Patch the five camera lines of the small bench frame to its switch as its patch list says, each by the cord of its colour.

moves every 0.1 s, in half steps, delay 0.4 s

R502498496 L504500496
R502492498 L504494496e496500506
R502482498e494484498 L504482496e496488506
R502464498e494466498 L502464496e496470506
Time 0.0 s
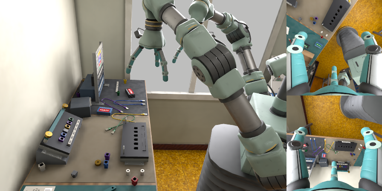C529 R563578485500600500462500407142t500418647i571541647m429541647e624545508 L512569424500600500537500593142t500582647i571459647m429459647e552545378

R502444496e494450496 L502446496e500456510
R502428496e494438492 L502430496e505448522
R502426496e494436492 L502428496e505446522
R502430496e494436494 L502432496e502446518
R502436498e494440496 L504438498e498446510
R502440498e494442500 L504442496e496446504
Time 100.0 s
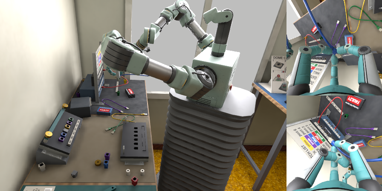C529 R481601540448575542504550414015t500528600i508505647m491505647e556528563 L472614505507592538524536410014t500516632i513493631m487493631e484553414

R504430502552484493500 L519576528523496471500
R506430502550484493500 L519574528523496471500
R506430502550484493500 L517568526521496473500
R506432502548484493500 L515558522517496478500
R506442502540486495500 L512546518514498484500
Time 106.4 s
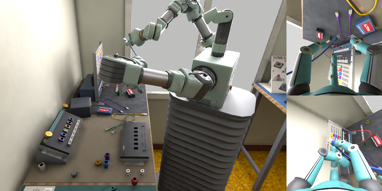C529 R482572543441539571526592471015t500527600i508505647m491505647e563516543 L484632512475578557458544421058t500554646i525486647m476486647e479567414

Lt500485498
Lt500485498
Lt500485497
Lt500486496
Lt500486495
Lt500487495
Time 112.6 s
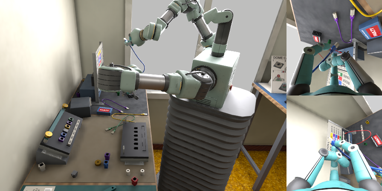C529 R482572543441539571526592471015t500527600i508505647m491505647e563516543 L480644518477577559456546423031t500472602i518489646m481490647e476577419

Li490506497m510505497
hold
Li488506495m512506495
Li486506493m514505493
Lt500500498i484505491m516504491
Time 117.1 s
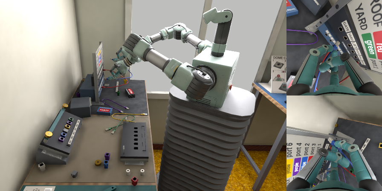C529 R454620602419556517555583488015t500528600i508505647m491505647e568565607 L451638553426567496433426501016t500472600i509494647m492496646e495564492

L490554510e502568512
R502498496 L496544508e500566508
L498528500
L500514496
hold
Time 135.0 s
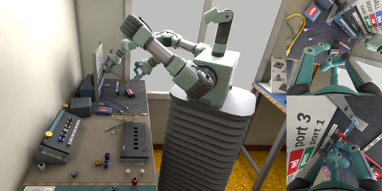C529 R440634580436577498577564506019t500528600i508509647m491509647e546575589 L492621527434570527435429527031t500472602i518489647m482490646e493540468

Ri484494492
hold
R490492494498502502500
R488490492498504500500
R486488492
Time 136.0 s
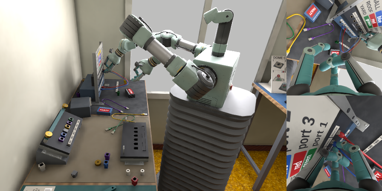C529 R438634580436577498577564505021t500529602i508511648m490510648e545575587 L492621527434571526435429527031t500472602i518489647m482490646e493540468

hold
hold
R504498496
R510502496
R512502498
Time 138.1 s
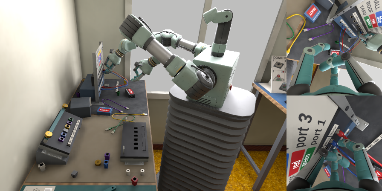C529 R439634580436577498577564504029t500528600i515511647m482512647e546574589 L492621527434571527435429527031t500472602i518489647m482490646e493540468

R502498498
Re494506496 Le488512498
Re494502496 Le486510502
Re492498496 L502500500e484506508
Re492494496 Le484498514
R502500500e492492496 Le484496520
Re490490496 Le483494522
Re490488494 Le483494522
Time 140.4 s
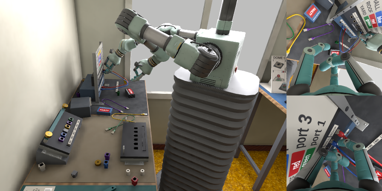C529 R439634580436577498577564504029t500528602i516511646m482511647e543564587 L492621527434570527435429527031t500472602i518489647m482490646e487536479

R528468497 L498504496498484490500t500528524i511494488m488493489
R546446499 L494508496496474484500t500548530i509495486m491495486
R560432497498502498500 L494512496496466480500t500542522i506497488
R568426490496508492500e535418529 L494514496495462476500i497502495m503502495
R568432482492516484500e526420513 L494516496495458474500i494504499m506503499
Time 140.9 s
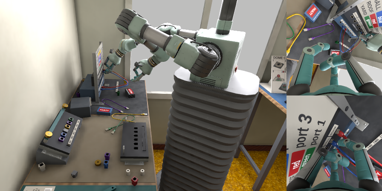C529 R440634580436577498577564504030t500528602i517510646m482511647e543564587 L492622527435571525434430526033t500474605i520488646m480488646e487536480

R555450473487522476500e504436490 L492518494497458474500i495503500m505502500
R541470467483528470500e489460476 L488518494497458474500i495503500m505502500
R531486461481530466500 L488520492499458474500t500499500i499501499m501501499
R525494461479532464500 L486520492501458474500t500495498i495503497m505503497
R523496459479532466500 L488520492503458474500t500501500i498501499m502502499
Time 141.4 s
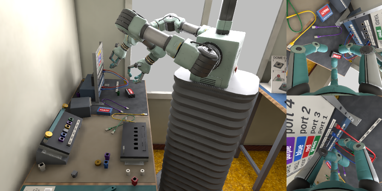C529 R450622579439579499579561499030t500528602i518510647m482511647e550550593 L491625526441581509420441511033t500521632i522487633m478487633e487536479

R523496461477534469500 L488520494503458474500t500498498i494504497m506504497
R525496461475534471500 L490522494505458476500t500501501i500500501m500500501
R525496461473534471500 L490522492505458476500t500501501i501499502m499499502
R525496461471532471500e480528480 L490524492507458476500
R523496463471532473500e482532484 L490524492509458476500
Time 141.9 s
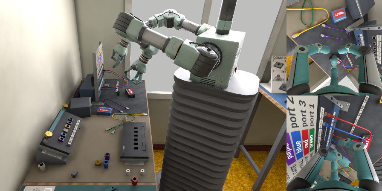C529 R456620572457590499588541475030t500528602i518510647m482511647e548543588 L488630525456590494411456487024t500519632i518490631m482490631e485539477

R523498465469532475500e486538492 L488526492511458476500
R525500465469532475500e490542496 L488526492511458478500
R525498465467532477500e494544502 L488526492513458478500
R527498465467532479500e496546508 L490526492516458480500
R527498467466534481500e498544512 L490528490516458480500
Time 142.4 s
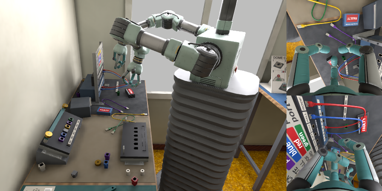C529 R461620565474596489585517450030t500528602i518510647m482511647e544545584 L486635524474596488413472460026t500520632i518490633m482490633e482544473

R527500467466534481500e504548516 L490530490518458482500
R527500467464534483500e511550522 L490544490516460484500
R527500465464532485500e515552526 L492558492516464486500
R527500467464532487500e521548530 L496574494512476490500
R525500467464532489500e521546530 L498582496508486494500
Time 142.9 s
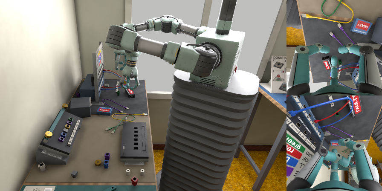C529 R466620558484595473573493432030t500528602i518510647m482511647e544551586 L484641522491599493425488435026t500520632i518490633m482490633e478550465

R523500471468528491500e521544528 L500574498
R519498478474522493500e517538522 L502560498
R514496486484514496500e510526514 L504536500
hold
L502504498500500500500
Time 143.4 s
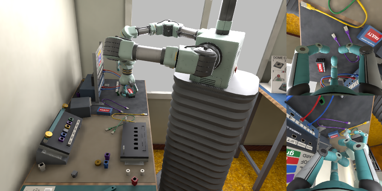C529 R470621551485588454555469422030t500528602i518510647m482511647e548559592 L483653521500600500438500422026t500521632i518489633m482490633e475561459

L502498498
hold
hold
hold
hold
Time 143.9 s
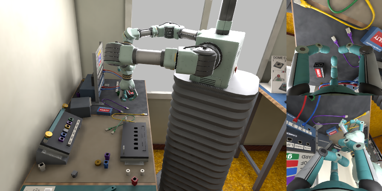C529 R472621549483583447548460422030t500528602i518510647m482511647e551563596 L483660522500600500438500421026t500521632i518489633m482490633e475567460

L502498500
L502498502
hold
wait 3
L504512496
L506528494
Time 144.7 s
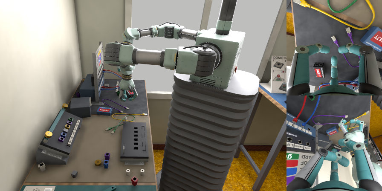C529 R472621549483583447548460422030t500528602i518510647m482511647e551563596 L483660522500600500438500421026t500521632i518489633m482490633e476567460

L506548492
L506558492
L506556492
L506550494500500502500
L504540496
L504532498
L502520498
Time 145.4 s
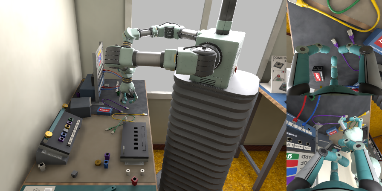C529 R472621549483583447548460422030t500528602i518510647m482511647e551563596 L483666521501600500438500421026t500521632i518489633m482490633e476571460

hold
hold
hold
hold
L502504498t500495500i496503500m504503500
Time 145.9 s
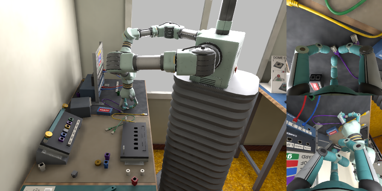C529 R472621549483583447548460422030t500528602i518510647m482511647e551563596 L484674520500600500438500421026t500521632i518489633m482490633e477577461

L502508498
L502510498t500495500i495503500m505503500
Lt500501500i499500500m502501500
Lt500499499i497502498m503502498
Lt500496497i493504495m507504495
Lt500493496i491505494m509505494
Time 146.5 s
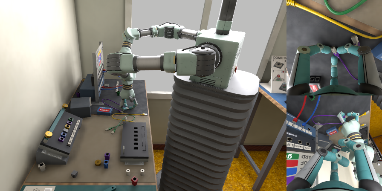C529 R472621549483583447548460422030t500528602i518510647m482511647e551563596 L484675520500600500438500421019t500517632i515491633m485492633e477578461

hold
R504498498 L504498498i494504496m508506495
L504490498i495504497
L504476498t500494497
L504454498
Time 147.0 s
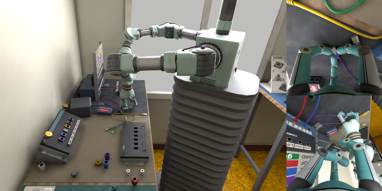C529 R472621549483583447548460422030t500528602i518510647m482511647e550563595 L483676521500600500438500421014t500516631i511493631m487492631e477579461

L502432498t500496498i499503499m504505497
L502412494
L502398490
L502390486m504505496
L502384484
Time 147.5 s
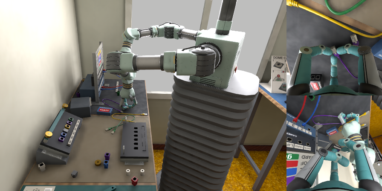C529 R472621549483583447548460422030t500528602i518510647m482511647e551563596 L484672520500600500438500421014t500516631i511493631m487492632e477577461

L506382484
L512378486
L530378485
L550376487
L572378486
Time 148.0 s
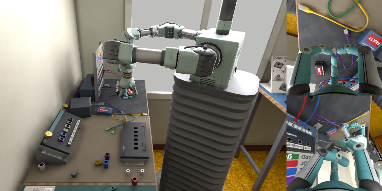C529 R472621549483583447548460422030t500528602i518510647m482511647e551563596 L484653519500600500438500421014t500516632i512493631m487492632e475564457

L588380488t500495497m504506496
L598380488
L598382486498504498500t500494496i497504498m505507495
L580382480498512498500t500493496i496504497m506507494
L553388475498524498500m507508494
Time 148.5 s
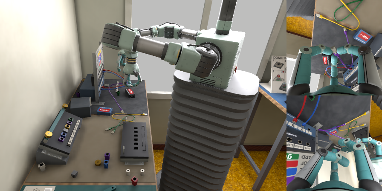C529 R472621549483583447548460422030t500528602i518510647m482511647e551563596 L491630516500600501438500421014t500516632i512493631m487492632e476546452

L515404468500536500500
L483424464500546500500
L459442461500550500500t500495497i500502500m504506496
L447452461500552498500
L441456463500552498500t500494497
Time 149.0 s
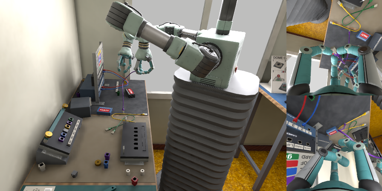C529 R472621549483583447548460422030t500528602i518510647m482511647e551563596 L506608513500600500433500426014t500516631i511493631m487493632e482527452

L441458463500554498500
L443460463500554500500
L443462463500554500500
L443464463500552500500
L443464463500552500500
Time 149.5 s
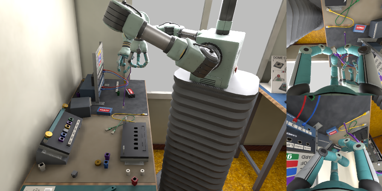C529 R472621549483583447548460422030t500528602i518510647m482511647e550563596 L498597506501600500412501452014t500516632i512493632m487493632e482525440

L443466463500552500500
L443468463500554500500
L443472463500554500500
L443474463500554500500t500494496i500503499
L445476465500552500500
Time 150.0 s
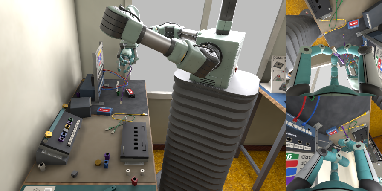C529 R472621549483583448548460422030t500528602i518510647m482511647e551563596 L486590499501600500401502485014t500516632i512493632m487493632e480529430

L445478465500552500500
L445480465500552500500
L443482463500552500500
L443484463500554500500
L443486463500554500500
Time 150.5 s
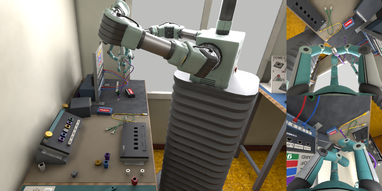C529 R472621549483583448548460422030t500528602i518510647m482511647e551563596 L475586492502600500402502521014t500516631i512493631m487493632e480533423

L443488465500554500500
L443490465500552500500
L445492465500552500500
L445492465500552500500
L445494465500552502500
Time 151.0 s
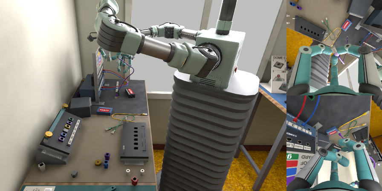C529 R472621549483583448548460422030t500528602i518510647m482511647e551563596 L463583485502600499415502553014t500516631i512493631m487493632e479537419

L447494465500550502500
L455496471498544502500e494514508
L467496477498534500500e496506508
L482496486498522500500e498500508
hold
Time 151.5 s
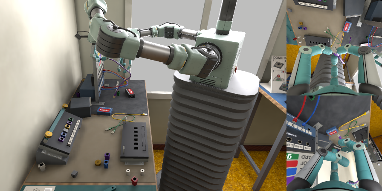C529 R472621549483583448548460422030t500528602i518510647m482511647e551563596 L452582478502600499439502579014t500516631i512493631m487493632e478542417

L500496500500504502500
hold
hold
L504496500
hold
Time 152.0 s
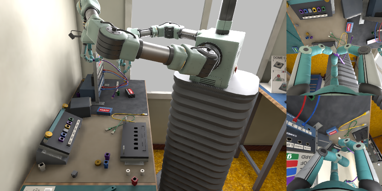C529 R472621549483583448548460422030t500528602i518510647m482511647e551563596 L446582474502600498455503589014t500516631i512493631m487493632e478543417

hold
L506496502
hold
hold
hold
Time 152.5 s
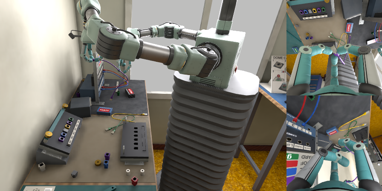C529 R472621549483583448548460422030t500528602i518510647m482511647e551563596 L446582474501600498455503589014t500516631i512493631m487493632e478543417

hold
hold
hold
hold
hold
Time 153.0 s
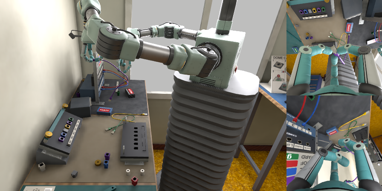C529 R472621549483583448548460422030t500528602i518510647m482511647e551563596 L446582475501600498455503589014t500516631i512493631m487493632e478543417

hold
hold
hold
hold
hold
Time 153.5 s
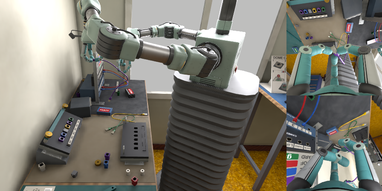C529 R472621549483583448548460422030t500528602i518510647m482511647e551563596 L446582475501600498455503589014t500516631i512493631m487493632e478543417

hold
hold
B503498493
B508493477
B513487460
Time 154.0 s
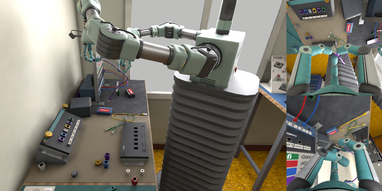C529 R472621549483583448548460422030t500528602i518510647m482511647e551563596 L446582475501600498455503589014t500516631i512493631m487493632e478543417

B515484454
L504496516 B513487461
R506498504498500500500 B508493478
hold
hold
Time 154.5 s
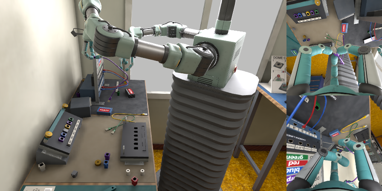C529 R475620561480584449542461418030t500528602i518510647m482511647e556563601 L445582489501600498461502592014t500516631i512493631m487493632e474543427

hold
hold
hold
hold
hold
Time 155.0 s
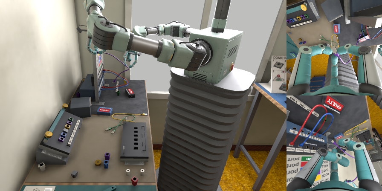C529 R479620573477583450537460416030t500528602i518510647m482511647e564563610 L445581502501600498466503594014t500516631i512493631m487493632e469543440

hold
hold
R504494492
hold
hold
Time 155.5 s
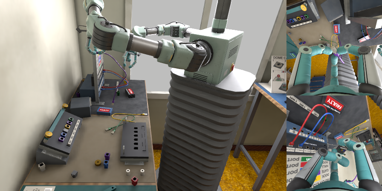C529 R479621574477583449537459417030t500528602i518510647m482511647e563564609 L444582504501600497466503594014t500516631i512493631m487493632e469543441

hold
hold
hold
R506496498
R502496492
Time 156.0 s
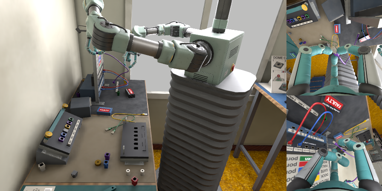C529 R479621572477583450537460416030t500528602i518510647m482511647e563563609 L444581502501600498466502594014t500516631i512493631m487493632e469543440

R494494480 L504496498
R483494460
R468492433
R456490411500498500500
R445490391e428498426
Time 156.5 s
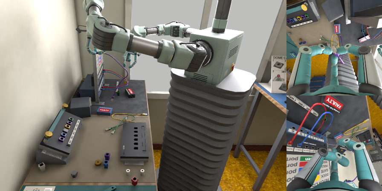C529 R479621572477583450537460416030t500528602i518510647m482511647e563563609 L444581502501600498466503594014t500516631i512493631m487493632e469543441

R447496383e428498418
R459508383
R473524391
R486534398
R494536410
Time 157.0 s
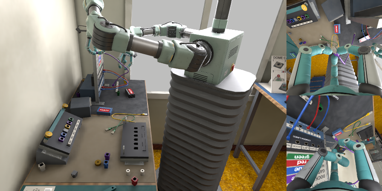C529 R471620558478583449538460417030t500528602i518510647m482511647e556563602 L444581502501600497466503594014t500516631i512493631m487493632e469543441

R498530428
R501522448
R501510470
hold
hold
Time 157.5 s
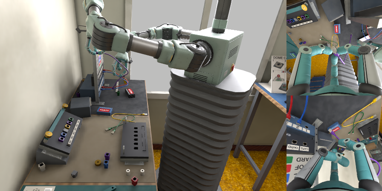C529 R466625538478583449538460417030t500528602i518510647m482511647e546565590 L444581502501600498466503594014t500516631i512493631m487493632e469543441

R504498498
hold
hold
hold
hold
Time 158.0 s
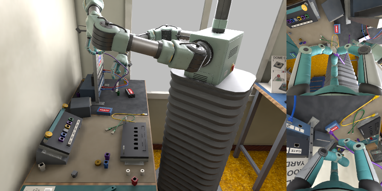C529 R465627533478583450538460417030t500528602i518510647m482511647e544566587 L444581502501600498466503594014t500516631i512493631m487493632e469543441

R506496502
hold
hold
hold
R504498502
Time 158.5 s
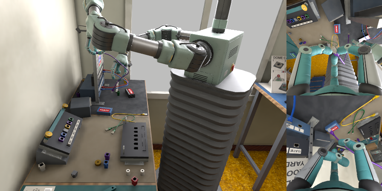C529 R465627533478583449538460417030t500528602i518510647m482511647e544566587 L444581502501600498466503594014t500516631i512493631m487493632e469543441

hold
hold
R502510496500506500500
R500526490500514500500e494510490
R496546482498524500500e494518488
R493560478498530502500e492522486
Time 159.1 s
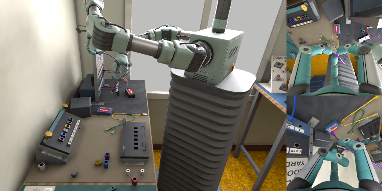C529 R466627533478583449538460417030t500528602i518510647m482511647e545566588 L444581502501600498466503594014t500516631i512493631m487493632e469543441

R491562476496528502500e490530482
R491556476498520502500
R489544478498512500500
R492534482
R494522486
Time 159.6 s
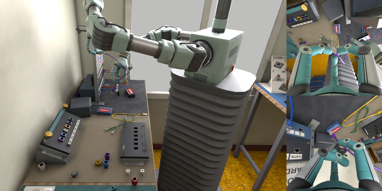C529 R464633531473583451530459414030t500528602i518510647m482511647e544568587 L444581502501600498466503594014t500516631i512493631m487493632e469543441

hold
hold
hold
hold
R506494500
